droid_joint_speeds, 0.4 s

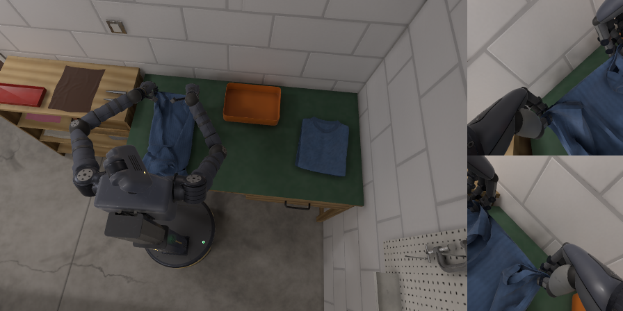R joints 48 14 -36 80 20 -67 22, 705 -97 917, 20 4 -98, 96 21 20, 2, tips 15 34 124, 22 51 126, 3 51 128, -13 47 121, -27 49 110. L joints 74 32 -82 81 40 -51 52, 704 121 916, 20 -4 -98, -96 19 -20, 0, tips 20 -46 121, 21 -61 127, 5 -54 124, -12 -49 121, -28 -51 110. Torso joints 687. Base. Camera -221 -410 2361, 36 2 -93, 7 -100 0

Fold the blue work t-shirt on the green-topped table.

[-0.04, 0.07, 0.03, 0.34, 0.01, -0.25, 0.08, 1.00, 0.000, 0.000, 0.000, 0.000, 0.000, 0.000, 0.000, 0.000, 0.000, 0.000, 0.000, 0.000, 0.000, 0.000, 0.000, 0.05, 0.15, 0.05, 0.33, 0.02, -0.18, 0.06, 1.00, 0.000, 0.000, 0.000, 0.000, 0.000, 0.000, 0.000, 0.000, 0.000, 0.000, 0.000, 0.000, 0.000, 0.000, 0.000, 0.000, 0.000, 0.000, 0.000]
